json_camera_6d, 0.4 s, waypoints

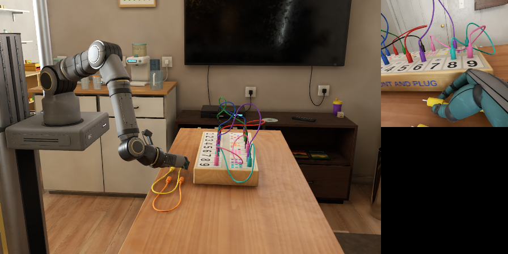R -27 131 1199, 24 37 90, 96 7 -28, 3, tips 13 28 104, 13 49 106, 6 38 53. Base. Camera 465, 0 -97 -26
{"arm": {"position": [-0.027, 0.131, 1.199], "rotation": [0.169, -0.927, 0.333, 0.956, 0.073, -0.283], "gripper": 0.003, "thumb": [0.013, 0.028, 0.104], "index": [0.013, 0.049, 0.106], "middle": [0.006, 0.038, 0.053]}, "base": [0.000, 0.000, 0.000]}

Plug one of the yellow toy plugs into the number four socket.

{"arm": {"position": [-0.027, 0.128, 1.198], "rotation": [0.169, -0.928, 0.333, 0.957, 0.073, -0.282], "gripper": 0.000, "thumb": [0.014, 0.036, 0.102], "index": [0.014, 0.041, 0.102], "middle": [0.006, 0.038, 0.053]}, "base": [0.000, 0.000, 0.000]}
